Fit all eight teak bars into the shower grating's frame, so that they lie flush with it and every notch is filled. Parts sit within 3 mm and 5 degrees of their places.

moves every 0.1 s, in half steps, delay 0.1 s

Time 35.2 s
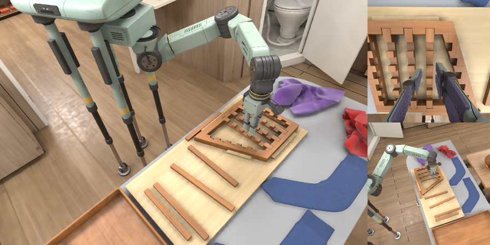C548 R545662385499600500426499433028e534608475

R417502408
R419500409
R420500410
R428504421
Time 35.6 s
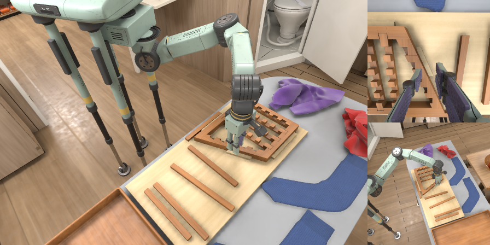C548 R528662366500600500426500432028e531607456

R441508436
R465508462
R486504484
hold
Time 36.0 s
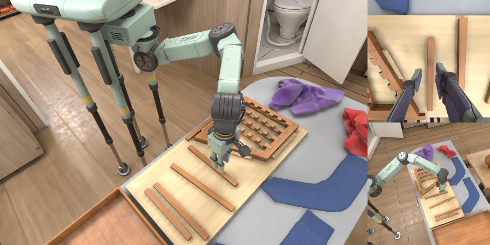C548 R515663352500600500426500432028e526607442

R500500500
hold
R500512500
R499534502
